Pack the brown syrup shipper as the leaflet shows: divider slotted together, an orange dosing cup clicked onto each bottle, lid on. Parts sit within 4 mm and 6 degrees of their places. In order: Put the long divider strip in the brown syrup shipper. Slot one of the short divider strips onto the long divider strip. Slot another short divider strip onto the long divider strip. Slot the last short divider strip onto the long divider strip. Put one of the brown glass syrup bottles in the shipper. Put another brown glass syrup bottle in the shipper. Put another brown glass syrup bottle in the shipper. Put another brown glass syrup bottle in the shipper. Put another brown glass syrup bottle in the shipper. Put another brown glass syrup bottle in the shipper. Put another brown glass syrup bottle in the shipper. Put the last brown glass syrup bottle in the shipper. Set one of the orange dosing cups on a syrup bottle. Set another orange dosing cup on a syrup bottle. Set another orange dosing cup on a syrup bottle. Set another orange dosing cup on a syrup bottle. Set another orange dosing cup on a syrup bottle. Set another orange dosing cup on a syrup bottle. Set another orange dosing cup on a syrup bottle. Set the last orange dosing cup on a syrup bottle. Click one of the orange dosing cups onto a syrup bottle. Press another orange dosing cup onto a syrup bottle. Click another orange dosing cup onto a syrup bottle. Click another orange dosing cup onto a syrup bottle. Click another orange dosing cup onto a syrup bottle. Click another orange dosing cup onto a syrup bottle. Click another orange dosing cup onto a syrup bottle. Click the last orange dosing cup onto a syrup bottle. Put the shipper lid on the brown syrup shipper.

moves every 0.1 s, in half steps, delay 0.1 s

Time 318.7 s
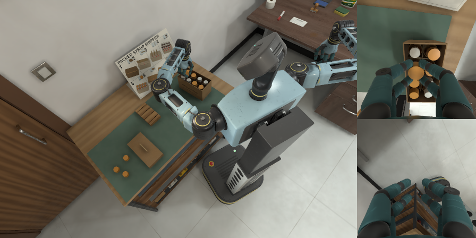C561 R686745467500600500514500401020t519482631i519518631m481518631r481482631e676678391 L484746465499600501565500576009t519511631i519486631m481486631r481513631e458690392

L479516510519502524500
L483514508519502524500
L487512505516500520500i501510496m501510496r501491496
L494512501509500511500
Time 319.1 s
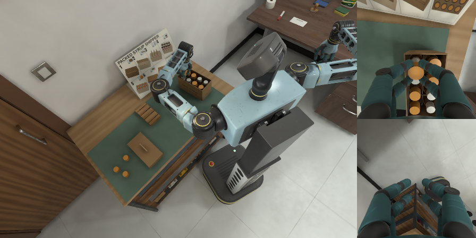C561 R686745466500600500514500401020t519482631i519518631m481518631r481482631e676678391 L480749468486598511565501576009t519511631i519486631m481486631r481513631e457690391

L496512498
L498512496i501510496m501510497r501491497
L498512496i501509496m501510497r501491497
L500512498i501509496m501510497r501491497
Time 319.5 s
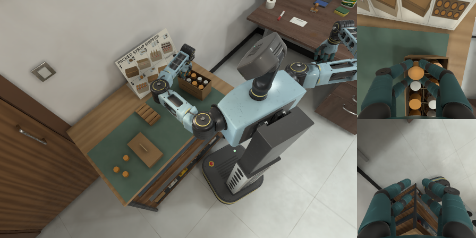C561 R686745467500600500514500401020t519482631i519518631m481518631r481482631e676678391 L479751468481597515565501576009t519511631i519486631m481486631r481513631e456690391

L500512498i501509496m501510496r501491496
L500514498i501509496m501510496r501491496
L498512498i501509496m501510496r501491496
L498508498495500491500i501509496m501510496r501491496
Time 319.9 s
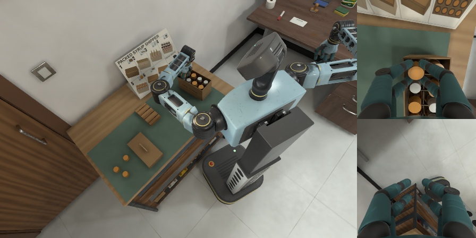C561 R686745466500600500514500401020t519482631i519518631m481518631r481482631e676678391 L480754468481597515565501576009t519511631i519486630m481486631r481513631e457692391

L498504498490500485500i501509497m501509497r501491497
L496502500487500478500i501509497m501509497r501491497
L496500500485500478500i501509497m501509497r501491497
L498498500490500483500i501510496m501510496r501491496
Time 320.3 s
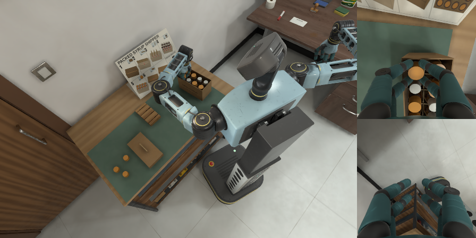C561 R686745466500600500514500401020t519482631i519518631m481518631r481482631e676678391 L480755468488599510565500576009t519511631i519486630m481486631r481513631e457693392

Li501509497m501510496r501491497
Li501509497m501510496r501491497
Li501510497m501510496r501491497
Li501510496m501510496r501491496
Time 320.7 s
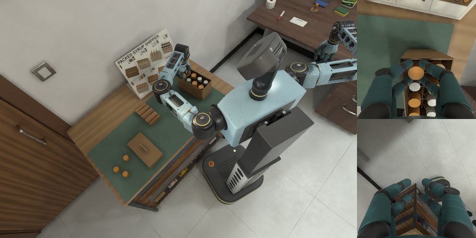C561 R686745466500600500514500401020t519482631i519518631m481518631r481482631e676678391 L480755469496600505565499576009t519511631i519486631m481486631r481513631e458693393

L498500496t499495498i501507497m501507497r501493497
Lt500498499i500502499m500502499r500498499
L501500494t500501500i500499500m500499500r500501500
L505498491t500503500i500497500m500497500r500503500
L509498489t500505500i500495500m500495500r500505500
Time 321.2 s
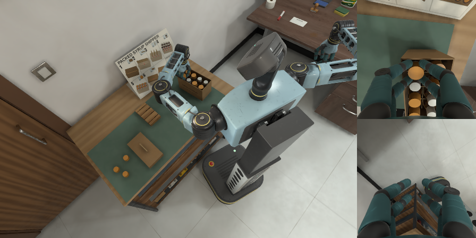C561 R686745467500600500514500401020t519482631i519518631m481518631r481482631e676678391 L480755468496600505565499576012t519513631i519484631m481485631r481514631e458693392

L507496489t500509500i500492500m500492500r500508500
L505492491t500509499m500491500r500506500
L497468490498500500500t500505499i500494500m500491500r500503500
L490444481496500498500t500501500i500495501m500492501
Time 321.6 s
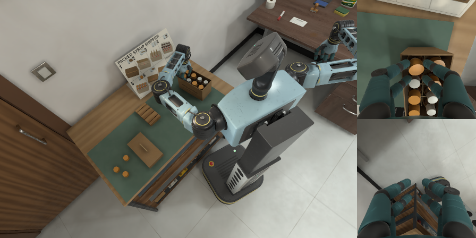C561 R687745467500600500514500401020t519482631i519518631m481518631r481482631e676678391 L481754467495600505565499576026t519522631i519479630m481481630r481521631e458693392

L471432454495500495500i500498501m500493501
L455438424495500495500t500498500i500502500m500502500e443468441
L440452398495500495500t500499500i500504500m500504500
L433470385m500505500
